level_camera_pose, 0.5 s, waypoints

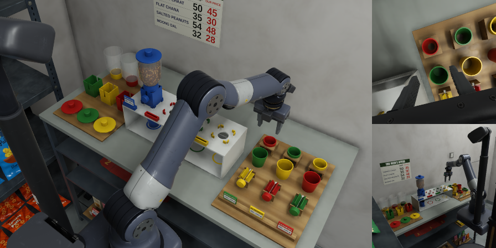R 302 876 907, 10 99 13, 82 0 -58, 59. Base. Camera 1053, 0 69 72, 100 -1 0
R576719477510599513582500442059 B500500500

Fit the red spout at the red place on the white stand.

R585737487512598516582499442059
